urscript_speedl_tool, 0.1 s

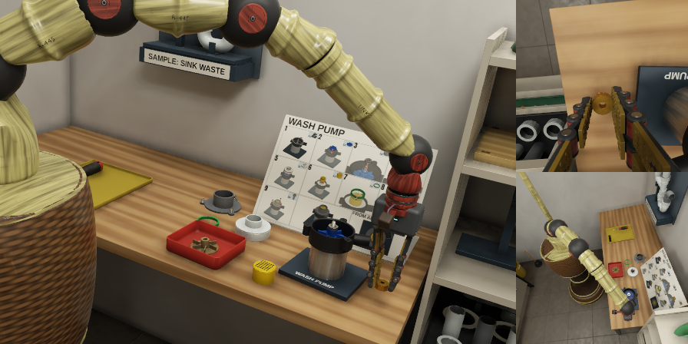R 333 602 1024, 0 100 0, -87 0 49, 26. Base. Camera 666, 4 36 93, 99 -11 0

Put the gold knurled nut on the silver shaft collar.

speedl(in_tool([-0.030, 0.068, -0.226, -0.02, 0.05, -1.09]), a=5)
rq_move(213)
set_base([0.000, 0.000, 0.00])
